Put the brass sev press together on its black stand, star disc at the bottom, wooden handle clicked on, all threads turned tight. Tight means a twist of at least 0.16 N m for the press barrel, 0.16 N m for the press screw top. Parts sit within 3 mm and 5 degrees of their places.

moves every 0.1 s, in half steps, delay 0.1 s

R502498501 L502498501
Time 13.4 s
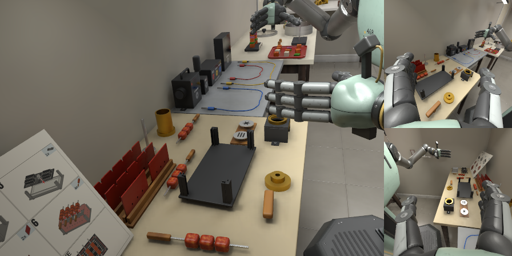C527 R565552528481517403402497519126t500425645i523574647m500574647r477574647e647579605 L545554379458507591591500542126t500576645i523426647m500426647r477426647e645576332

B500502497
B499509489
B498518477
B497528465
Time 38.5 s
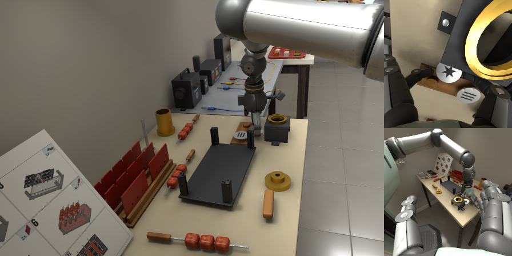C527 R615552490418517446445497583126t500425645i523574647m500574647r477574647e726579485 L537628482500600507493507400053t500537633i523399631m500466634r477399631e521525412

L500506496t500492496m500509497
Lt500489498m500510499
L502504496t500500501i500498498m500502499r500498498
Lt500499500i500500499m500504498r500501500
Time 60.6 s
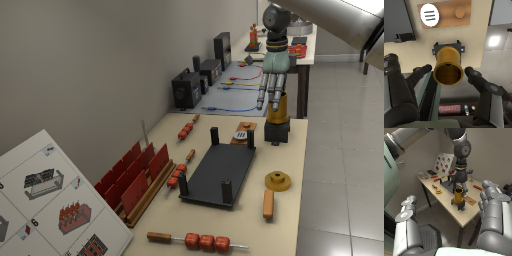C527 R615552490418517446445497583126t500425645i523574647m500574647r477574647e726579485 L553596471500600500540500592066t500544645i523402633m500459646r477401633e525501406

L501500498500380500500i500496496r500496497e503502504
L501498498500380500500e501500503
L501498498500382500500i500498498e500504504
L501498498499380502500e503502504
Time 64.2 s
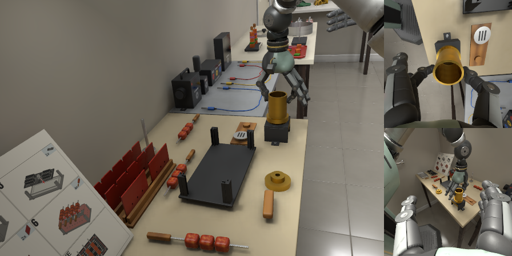C527 R615552490418517446445497583126t500425645i523574647m500574647r477574647e726579485 L554596472500600500420500560048t500535645i523417643m500468646r477419644e538486405

L496500494500618500500i500502501
L496500496500618500500i500504502
L496500496501618498500e539480506
L494500495501618498500
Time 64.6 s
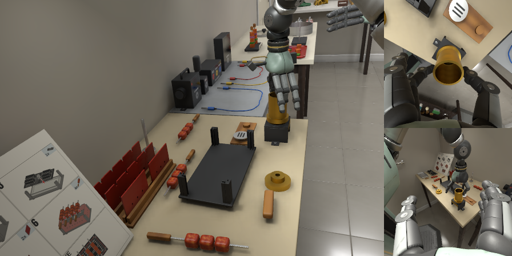C527 R615552490418517446445497583126t500425645i523574647m500574647r477574647e726579485 L554596471500600499496501600048t500535645i523418643m500468646r477421645e545481406

L493500496503616499500e522490505
L495500497503612499500e501502503
L494500499501612498500e499504502
L494500499501614498500t500481496i500501500m500529491e500504504
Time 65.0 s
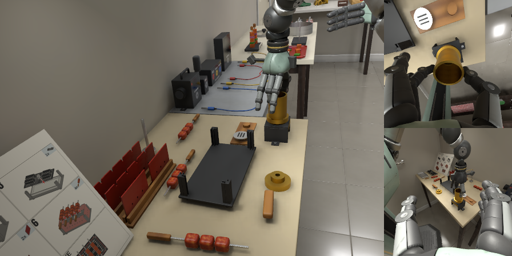C527 R615552490418517446445497583126t500425645i523574647m500574647r477574647e726579485 L553596471500600500573500568048t500535645i523420645m500468646r477421645e550478406

L496500500503612499500t500492499m500513498e496504503
L496500500503610499500t500499500i500499500m500499500e495506502
L496500500501584498500t500500499i500499500e490508502
L498500499500542500500m500499500e486510502
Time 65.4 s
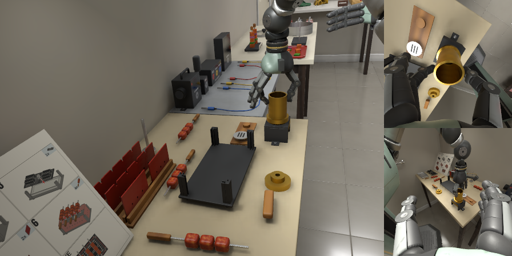C527 R615552490418517446445497583126t500425645i523574647m500574647r477574647e726579485 L553596471500600500600500491050t500537645i523421645m500468647r477421645e550478406

L499500497500480500500t500499500m500499500e458526499
L502498496500422500500t500501500m500497500e443538498
L499498497502390501500t500505500i500495497m500493500r500494497
L500498496499382502500t500507500i500488493m500492500r500487492
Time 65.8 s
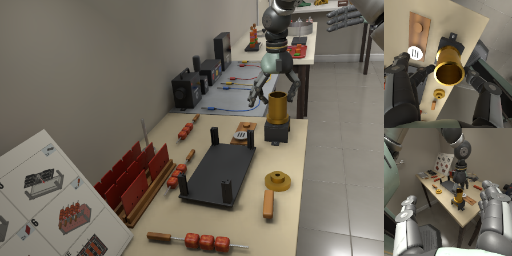C527 R615552490418517446445497583126t500425645i523574647m500574647r477574647e726579485 L553596471500600500600500499054t500538645i523420645m500466647r477421645e542483405

L504498497499380502500t500507500i500483489m500494500r500486492
L505498498499382502500t500503500i500484489r500487491
L504500497499382502500t500499500i500489492r500488491
L501500498499382502500i500493494r500491493
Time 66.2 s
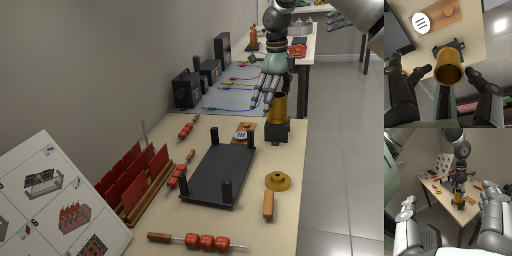C527 R615552490418517446445497583126t500425645i523574647m500574647r477574647e726579485 L553596471500600500564500577067t500545645i523405636m500460647r477407637e534489405

L501498498499382502500r500493494e482526504
L503498499500380500500i500498498
L503498499500382500500i500496496
L501498498499382502500i500496496r500497497e488522505
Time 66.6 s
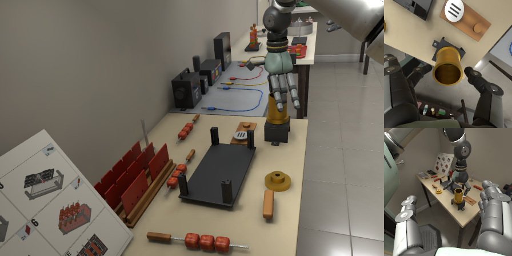C527 R615552490418517446445497583126t500425645i523574647m500574647r477574647e726579485 L553596471500600500482500598066t500543645i523401632m500459647r477399631e529495406

L499498497499382502500r500496496e495516506
L501500498499380502500i500496496r500496496
L500500500500382500500i500496496
L498498499500380500500i500496496e497510505
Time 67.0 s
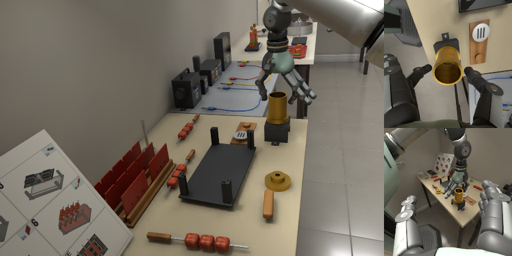C527 R615552490418517446445497583126t500425645i523574647m500574647r477574647e726579485 L553596472500600500413500548066t500543645i523401632m500459647r477401632e526500406

L498498499499380502500e503500504
L501498498499382502500e507496504
L499500497500382500500r500496496e501504503
L497498496500382500500e502498501
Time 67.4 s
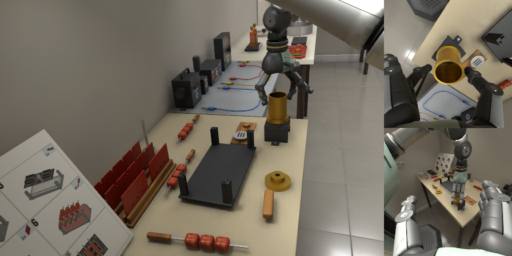C527 R615552490418517446445497583126t500425645i523574647m500574647r477574647e726579485 L553596472500600500407500462066t500543645i523401632m500459647r477401633e526502407

L497498496500380500500i500496496
L497498496499382502500e498508504
L497500496499382502500r500496496e505496503
L500498496500384500500m500501500e504498502
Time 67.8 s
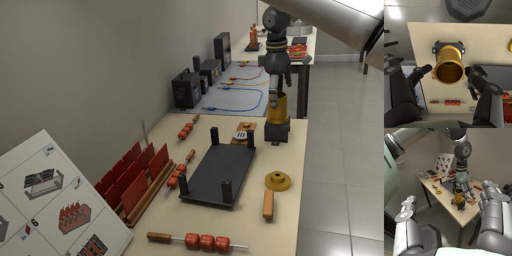C527 R615552490418517446445497583126t500425645i523574647m500574647r477574647e726579485 L553596472500600500471500404066t500543645i523401633m500459647r477402633e525503406

L502498496500412500500t500496500i500496496m500504500
L499498497500452500500t500492500m500508500
Lt500489500m500510500
L500498496500496500500t500492500m500512500
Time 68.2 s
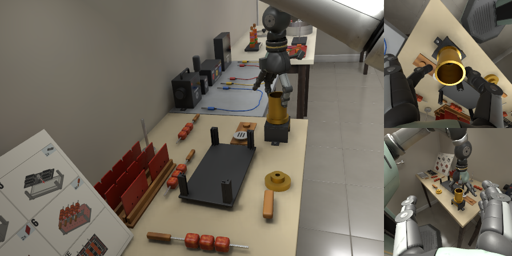C527 R615552490418517446445497583126t500425645i523574647m500574647r477574647e726580485 L553596472500600500533500405060t500541645i523402633m500462647r477402633e525503406

Lt500497499i500496497m500504499r500496496
Lt500491498i500499499m500512497r500498499
Lt500482496i500502501m500524492r500501501
Lt500478495i500506505m500528490r500504503
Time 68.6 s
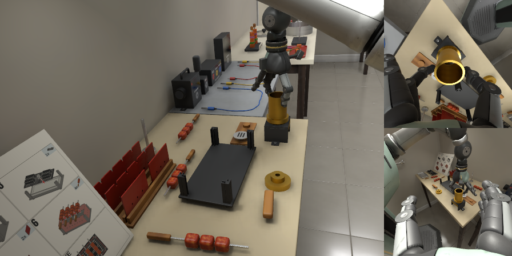C527 R615552490418517446445497583126t500425645i523574647m500574647r477574647e726579485 L552596472500600500535500406052t500538645i523400632m500469646r477402633e525504406

L501498498502516501500t500475494i500506505m500530489r500507505
L501498498503560499500t500475494i500506505r500507505
L503498499501600498500i500507505m500530490r500507505e517474502
L503498499500616500500r500507504
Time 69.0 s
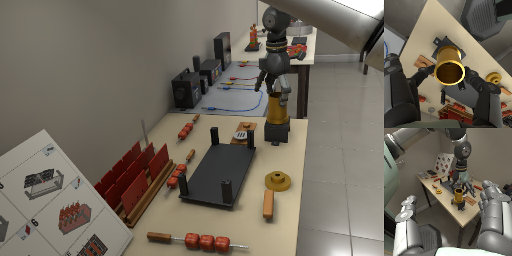C527 R615552490418517446445497583126t500425645i523574647m500574647r477574647e726579485 L553596472500600500516500401049t500537645i523406636m500470646r477407637e525503406

L503498499500618500500r500506504
L501498498501618498500i500502501e520474501
L502498496501620498500i500502501m500531489r500505502
L502498496501620498500i500503502r500503501e524470501
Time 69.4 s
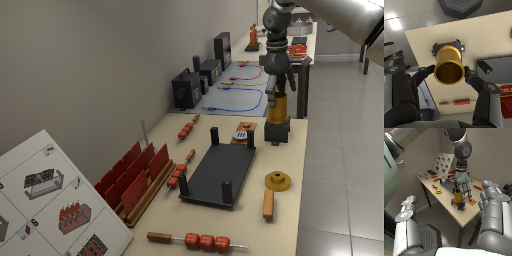C527 R615552490418517446445497583126t500425645i523574647m500574647r477574647e726579485 L553596472500600500435500424049t500536645i523411640m500470646r477414642e529496406

L502500496501620498500t500477494i500504502r500502501
L500500496501620498500r500504502e527472500
L500500496501620498500
L498500495501618498500i500503501r500503501
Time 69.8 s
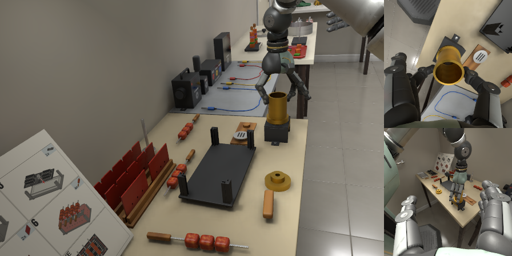C527 R615552490418517446445497583126t500425645i523574647m500574647r477574647e726579485 L553596472500600500400500503049t500535645i523416642m500469646r477417643e534490406

L498500495501618498500i500503501r500502501e529474501
L498500495501618498500i500504502r500502500
L496500494501618498500i500504502
L496500494501620498500e537476503
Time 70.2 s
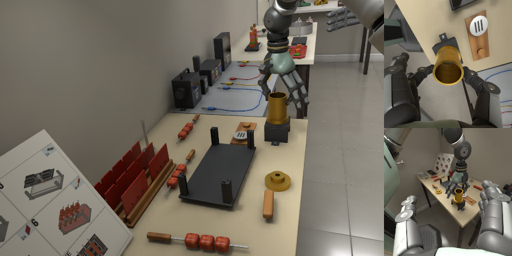C527 R615552490418517446445497583126t500425645i523574647m500574647r477574647e726579485 L554597472500600500438500579049t500535644i523419644m500468646r477421645e541484406

L496500494501618498500
L496500496501616498500
L494500495501614498500e524490505
L493500496502612501500e515494505
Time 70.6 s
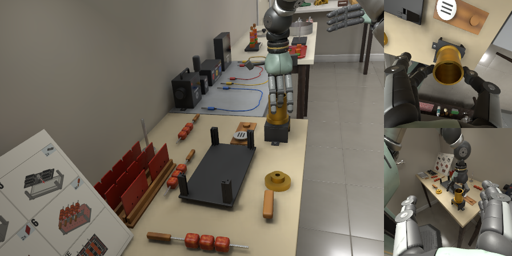C527 R615552490418517446445497583126t500425645i523574647m500574647r477574647e726579485 L554597471500600500522500598049t500535644i523422645m500468646r477423645e548480406

L495500497502612501500e504500504
L494500499501612498500e496504503
L494500499501612498500t500482496m500527491e501504503
L494500499501614498500t500493499m500511498e496504503
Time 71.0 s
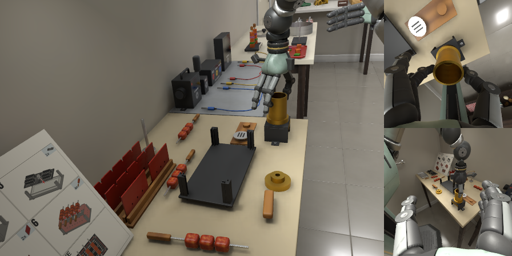C527 R615552490418517446445497583126t500425645i523574647m500574647r477574647e726579485 L553597471500600500587500549049t500535644i523422645m500468646r477423645e549479406

L496500500503610499500t500499500m500499500e498504504
L496500500503578499500t500500499e496504503
L498500499500538500500t500500499m500498500e492508503
L500500500500480500500t500499500e460528500
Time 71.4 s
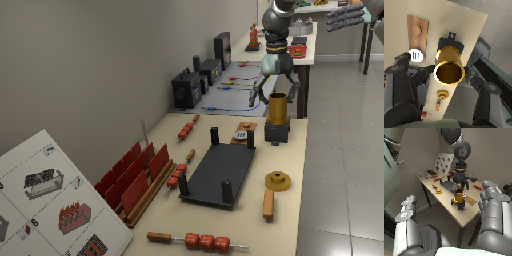C527 R615552490418517446445497583126t500425645i523574647m500574647r477574647e726579485 L553597471500600500597500477052t500538645i523422645m500468646r477423645e549479406

L501498498500432500500t500501500i500497499m500496500r500497499e437542497
L500498496499406502500t500505500i500491495m500492500r500491496
L500498496499400502500t500507500i500486492r500484491
L502498496499400502500t500507500i500486492r500484490
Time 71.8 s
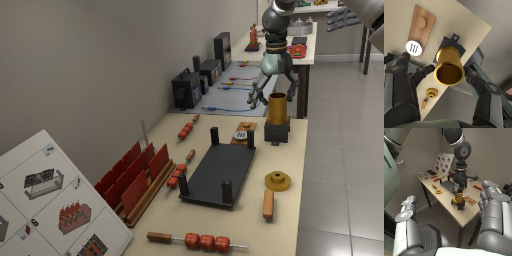C527 R615552490418517446445497583126t500425645i523574647m500574647r477574647e726579485 L553597471500600500599500514058t500540644i523419644m500464646r477420644e539485406

L504498497499400502500t500502500i500487491r500484490
L504498497499400502500t500499500i500489491r500489492
L502500496499400502500i500492493r500493495
L501500498502400501500i500494495r500496497
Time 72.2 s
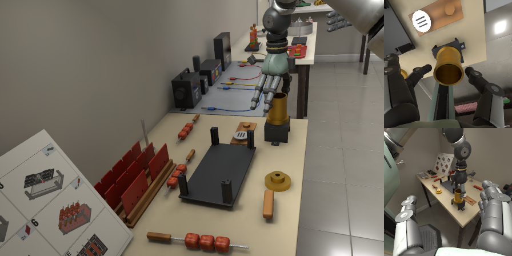C527 R615552490418517446445497583126t500425645i523574647m500574647r477574647e726579485 L553597471500600499563501578067t500544644i523404634m500459646r477401632e534490406

L501498498502400501500
L504498497499398502500e488522505
L503498499497404501500m500501500
L501498498500430500500t500495500m500505500
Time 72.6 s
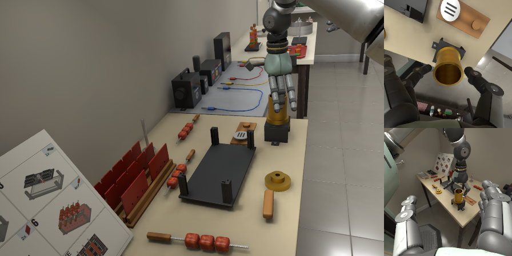C527 R615552490418517446445497583126t500425645i523574647m500574647r477574647e726579485 L553597471500600500493500600066t500543644i523398629m500459646r477397629e529496406

L499498497500466500500t500492500m500508500
L500500496500524500500t500489500m500511500
L502500496500580500500t500488500m500511500
L500498496501610498500t500497500m500505500e522472500
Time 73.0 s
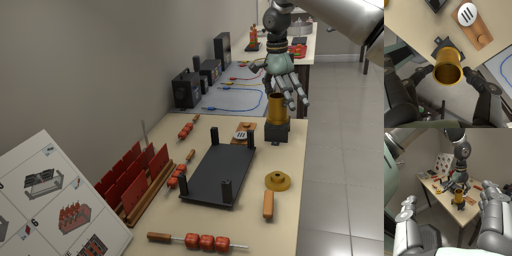C527 R615552490418517446445497583126t500425645i523574647m500574647r477574647e726579485 L553597471500600499469501595054t500537644i523398629m500465646r477397629e528498406

L499498497501614498500t500491498i500505504m500516496r500503502
L498498495503614499500t500483496i500506505m500528491r500506505
L497498496503614499500t500480495i500506505m500532489r500507505
L497498496501614498500t500477494i500506505m500533489r500506505e530472504
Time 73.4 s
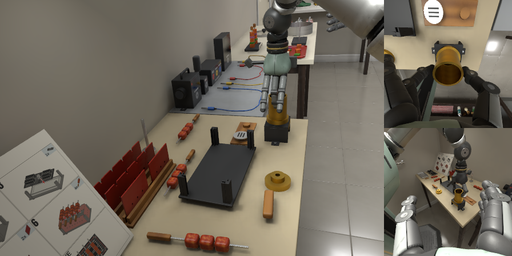C527 R615552490418517446445497583126t500425645i523574647m500574647r477574647e726580485 L553597471500600500550500587050t500535645i523401632m500468646r477400632e533492405

L497498496501614498500i500506505r500506505
L496498498501614498500i500507505r500507505
L496498498501614498500i500507504
L498498495500594500500i500506504r500506504
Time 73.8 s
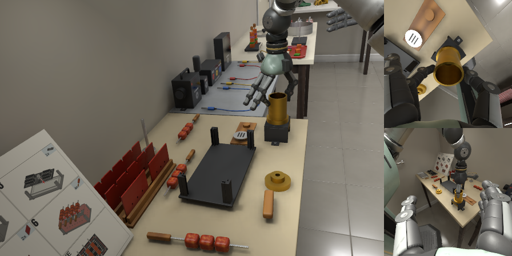C527 R615552490418517446445497583126t500425645i523574647m500574647r477574647e726579485 L553597472500600500598500521049t500535645i523407637m500469646r477407637e538486406

L498498495502564501500i500507504r500506504
L496500489500534500500i500507504r500507504
Li500505503r500504502
Li500504502
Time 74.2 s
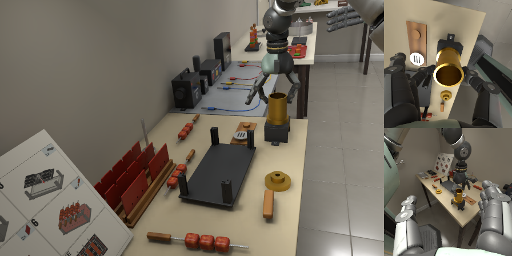C527 R615552491418517446445497583126t500425645i523574647m500574647r477574647e726579485 L553597472499600500596501472048t500535645i523415642m500469646r477415642e542483406

L496500494500502500500i500503501r500502501
Lt500474493i500502501m500533488r500503501
L497498492500506500500t500469490i500502501m500540483
L496500494500512500500i500502501r500503501
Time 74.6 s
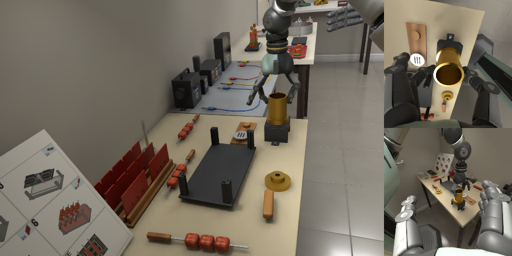C527 R615552490418517446445497583126t500425645i523574647m500574647r477574647e726579485 L553597472500600500596500471048t500535645i523420644m500469646r477419644e542483406

L496500494500520500500m500541483r500503501
L496498494500528500500i500501500
L496500494500524500500
hold
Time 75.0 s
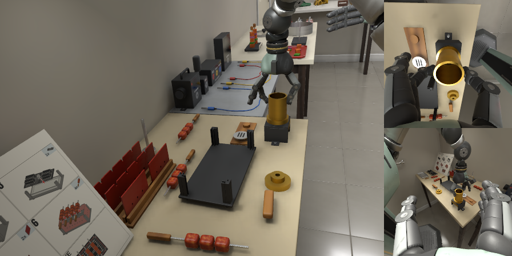C527 R615552490418517446445497583126t500425645i523574647m500574647r477574647e726579485 L553597472500600500591500457048t500536645i523422645m500469646r477422645e543482406

hold
hold
L498498499500498500500t500473492i500501500m500536487
L498496499500494500500t500488498m500516497
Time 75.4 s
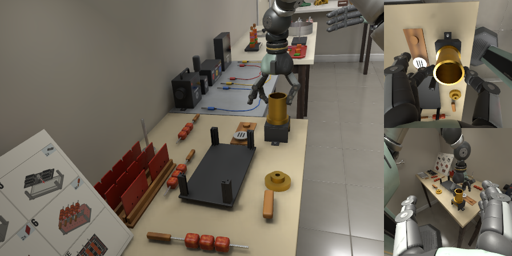C527 R615552490418517446445497583126t500425645i523574647m500574647r477574647e726579485 L553597471500600500589500455048t500535645i523422645m500469646r477422645e544482406

Lt500501500i500499500m500500501
L498496499i500499500m500499500
L498488499500496500500
L499478497502492501500t500499500
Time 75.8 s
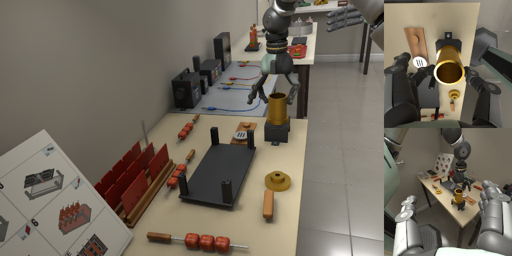C527 R615552490418517446445497583126t500425645i523574647m500574647r477574647e726579485 L553597471499600500590500457053t500538645i523421645m500468647r477422645e544482406

L497462496504488504500t500501500m500498500
L491446495506482505500t500505500i500495497m500493500r500494497
L467438495508470506500t500506499i500486492m500492500r500487493
L440440490511462510500t500499500i500477485m500502500r500476484
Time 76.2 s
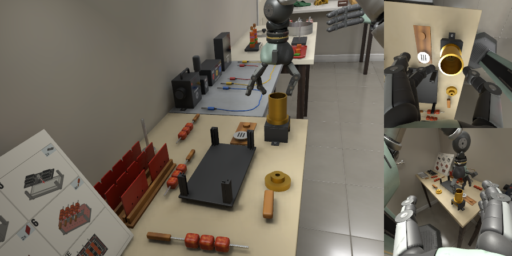C527 R615552490418517446445497583126t500425645i523574647m500574647r477574647e726579485 L551587471496600503595505468059t500541645i523419644m500464647r477420644e544478402

L411462489512460511500t500493500m500509500e470494462
L393486486513462509500t500488500i500488491m500512500e437524466
L382500485512462506500t500488500m500512500e420544468
L380504484514464507500t500488500m500505500r500498499e427544468
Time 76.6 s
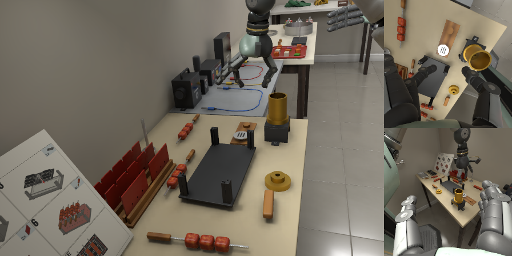C527 R615552490418517446445497583126t500425645i523574647m500574647r477574647e726579485 L531581469488599510599512497047t500536645i523398630m500471647r477399630e536477393

L379502486516464508500t500490500m500505500e434544467
L384502486516464508500t500496499m500506499r500501501e440548468
L383502483516464508500t500488496i500503502m500521493r500505504e446548468
L385502484517464506500t500498500i500500499m500501500r500501500e457542469
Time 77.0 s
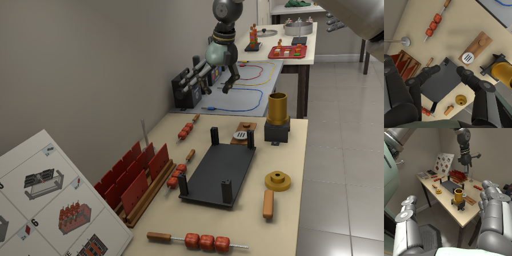C527 R615552490418517446445497583126t500425645i523574647m500574647r477574647e726579485 L505582467480596517595516526030t500526645i523397629m500478646r477398630e521487385

L379502486518464505500t500492498i500501500m500508497r500500501e455548469
L379504486518466505500t500502501i500498498m500491503r500497498
L380504484521466504500t500502501
L385504484521466504500i500499500
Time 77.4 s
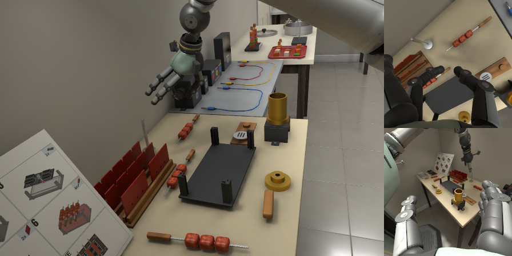C527 R615552490418517446445497583126t500425645i523574647m500574647r477574647e726579485 L478583465472593523585513552020t500521644i523399629m500484645r477398629e512496378

L395506487521468504500t500502501i500499500m500496501
L403514489521470504500
L424524491517474502500
L448532492515480501500e478548491
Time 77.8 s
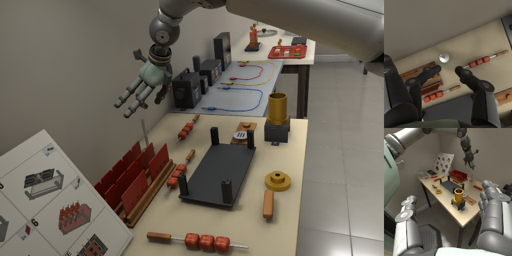C527 R615552490418517446445497583126t500425645i523574647m500574647r477574647e726579485 L456585462465589529570505571027t500524645i523397629m500478646r477397629e507503374

L471528495511486501500e482542491
L488518494506492501500
L499506497
L503500499
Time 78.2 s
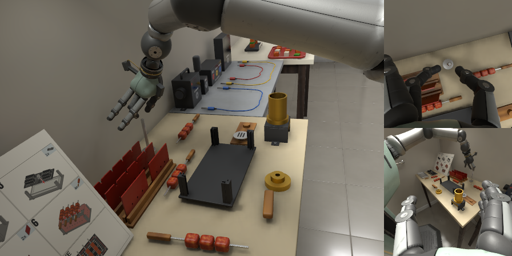C527 R615552490418517446445497583126t500425645i523574647m500574647r477574647e726579485 L450591462462587531563500578028t500524645i523397629m500478646r477397629e504511372

hold
hold
L500504500
L499512502
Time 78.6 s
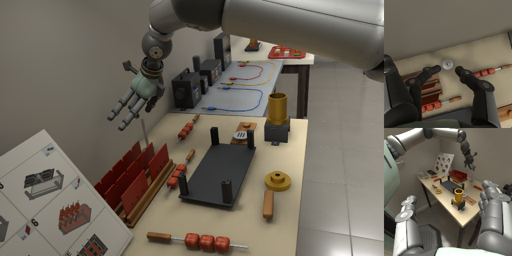C527 R615552490418517446445497583126t500425645i523574647m500574647r477574647e726579485 L450591462462587531563500578028t500524645i523397629m500478646r477397629e503511372

L498522504
L496528507
L494532508
L493532505
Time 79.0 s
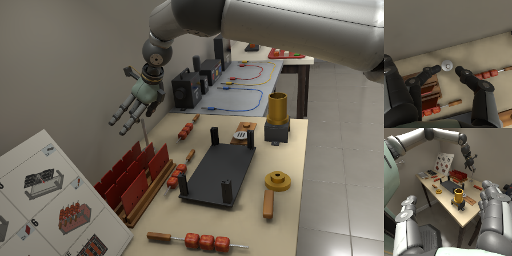C527 R615552490418517446445497583126t500425645i523574647m500574647r477574647e726579485 L449596464462587531563500578028t500524645i523397629m500478646r477397629e503513374

L495526502
L498514499
hold
hold
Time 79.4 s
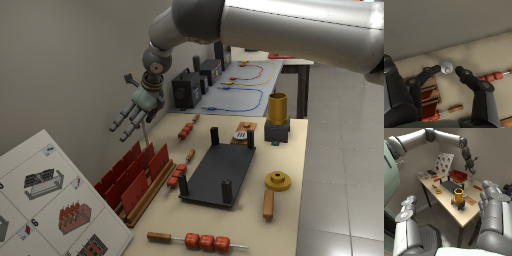C527 R615552490418517446445497583126t500425645i523574647m500574647r477574647e726579485 L448601464462587531563500577028t500524645i523397629m500478646r477397629e503517376

L501498498
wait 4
L500498496t500497500m500502500
L500496496t500492498i500502501m500512497r500501501
L500496496t500499500i500501500m500501500r500500499
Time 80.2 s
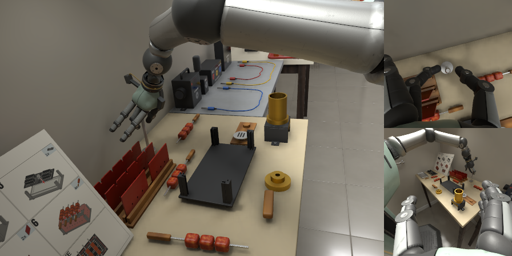C527 R615552490418517446445497583126t500425645i523574647m500574647r477574647e726579485 L448601464462587531563500578027t500524645i523397629m500478646r477397629e503517376

Lt500498501m500502501
Lt500497501i500497497m500501502r500499499
Lm500503501r500498498
Lt500495500m500505500
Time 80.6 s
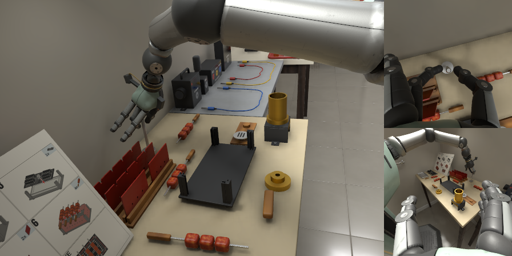C527 R615552490418517446445497583126t500425645i523574647m500574647r477574647e726579485 L448601464462587531563500578020t500520645i523402633m500482647r477400632e503517376

Lt500495500m500506500
Lt500495500m500506500
Lt500495500m500505500
Lt500495500m500506500
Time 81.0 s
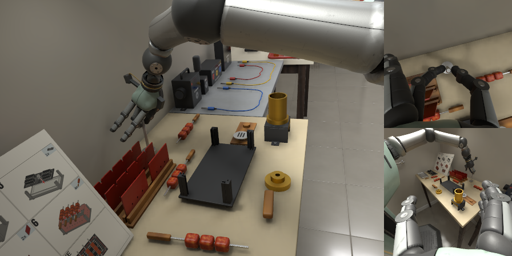C527 R615552490418517446445497583126t500425645i523574647m500574647r477574647e726579485 L448601464462587531563500578009t500515645i523401632m500488647r477401632e503517376

Lt500486493i500498498m500522488r500498498
Lt500473483i500501500m500541470r500501501
Lt500463473i500504503m500551451r500504503
L501490498i500505504m500549453r500506505
L502476496i500504503m500550453r500507505
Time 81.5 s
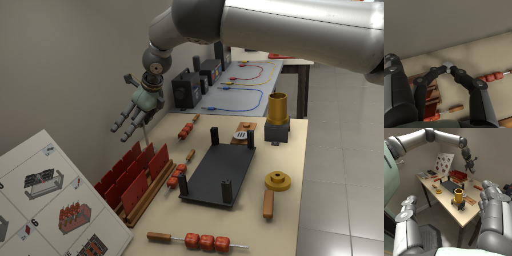C527 R615552490418517446445497583126t500425645i523574647m500574647r477574647e726579485 L448601464462587531563500578002t500511644i523405636m500491646r477402634e503517376

L505458498500504500500t500465476i500502502r500507505
L514442498500508500500t500466476i500502501
L540432500499510502500r500505503
L567430500499512502500i500501501
